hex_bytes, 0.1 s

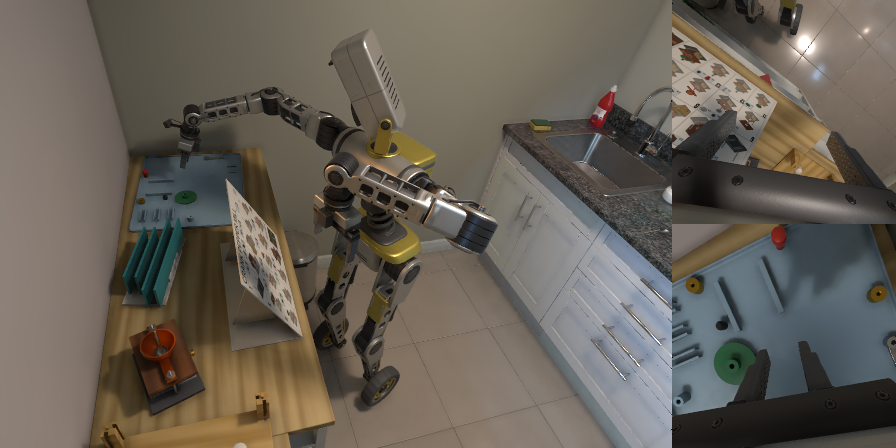R -506 943 1389, -28 96 0, -2 -1 100, 36. L 53 703 739, 0 100 0, 64 0 -77, 110. Base. Camera 1047, 5 66 75, 100 -8 0

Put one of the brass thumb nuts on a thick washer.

8338BF84B7BD8738BCAD3800800800800800800000800800800
